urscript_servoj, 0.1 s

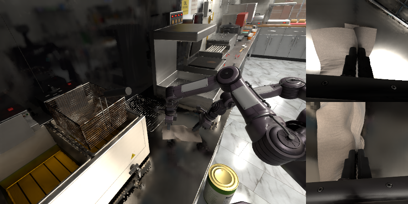R joints 89 -13 -104 66 -42 -1 -76, 485 287 31, 17 55 -82, 93 -37 -5, 3. L joints 110 -6 126 79 55 25 82, 544 441 30, 3 6 -100, 93 -37 0, 3. Torso joints 697. Camera -156 626 720, 83 -11 -55, -18 -98 -7
servoj([1.5575, -0.2261, -1.8189, 1.1578, -0.7340, -0.0089, -1.3246]) # right
rq_move(249) # right
servoj([1.9196, -0.0961, 2.1978, 1.3837, 0.9654, 0.4300, 1.4293]) # left
rq_move(247) # left
set_torso([0.697])

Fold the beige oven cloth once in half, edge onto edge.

servoj([1.5602, -0.2267, -1.8170, 1.1571, -0.7365, -0.0073, -1.3238]) # right
rq_move(243) # right
servoj([1.9205, -0.0966, 2.1970, 1.3800, 0.9664, 0.4369, 1.4324]) # left
rq_move(255) # left
